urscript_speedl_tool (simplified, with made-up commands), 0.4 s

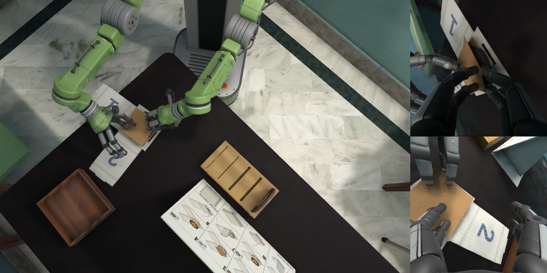R -279 1031 196, 54 71 -46, -8 -50 -86, 117, tips 19 -67 146, 18 66 147, -18 66 146, -18 -66 147. L -191 1067 261, -70 71 -11, 70 71 11, 0, tips 19 8 147, 18 -8 146, -18 -7 146, -18 9 146. Base. Camera 1951, 1 98 19, 100 -1 0

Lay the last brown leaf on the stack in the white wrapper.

right: speedl(in_tool([0.000, 0.000, 0.000, 0.00, 0.00, 0.00]), a=5)
right: rq_move(17)
right: set_thumb([0.000, 0.000, 0.000])
right: set_index([0.000, 0.000, 0.000])
right: set_middle([0.000, 0.000, 0.000])
right: set_ring([0.000, -0.002, -0.002])
left: speedl(in_tool([0.001, 0.001, 0.002, 0.00, 0.00, 0.00]), a=5)
left: rq_move(226)
left: set_thumb([0.000, 0.021, 0.001])
left: set_index([0.000, -0.021, 0.000])
left: set_middle([0.000, -0.023, 0.000])
left: set_ring([0.000, 0.018, 0.002])
set_base([0.000, 0.000, 0.000])
